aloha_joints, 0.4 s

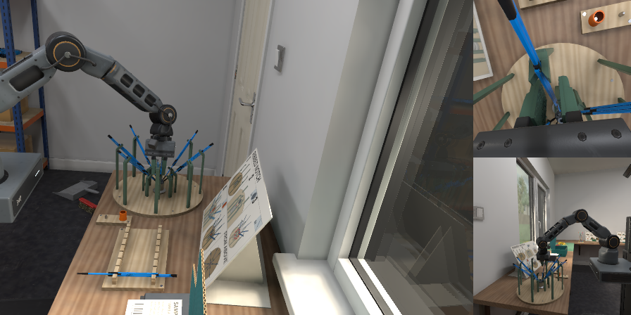R joints -16 45 84 -20 60 123, 561 88 133, -4 -33 -94, -100 9 1, 20. Torso joints 511. Base. Camera 528 -1009 664, 24 89 -38, 97 -21 13
[-0.285, 0.789, 1.473, -0.357, 1.042, 2.148, 0.22, 0.511, 0.000, 0.000, 0.000]

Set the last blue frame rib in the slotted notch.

[-0.285, 0.718, 1.482, -0.328, 1.076, 2.068, 0.22, 0.511, 0.000, 0.000, 0.000]
